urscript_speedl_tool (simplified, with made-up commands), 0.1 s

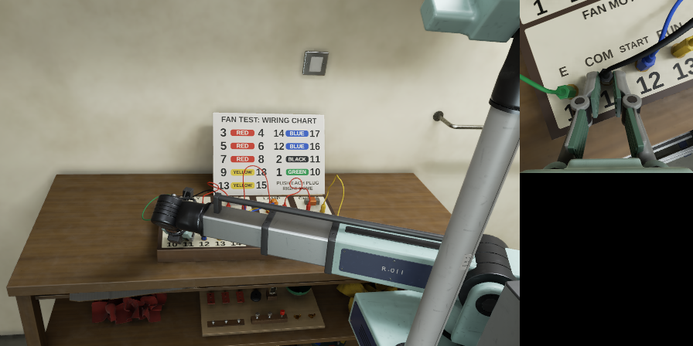R -139 813 1054, 12 78 62, 98 0 -19, 14. Base. Camera 884, 4 49 87, 100 -9 0

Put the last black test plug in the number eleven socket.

speedl(in_tool([0.000, 0.000, 0.000, 0.00, 0.00, 0.00]), a=5)
rq_move(180)
set_base([0.000, 0.000, 0.00])
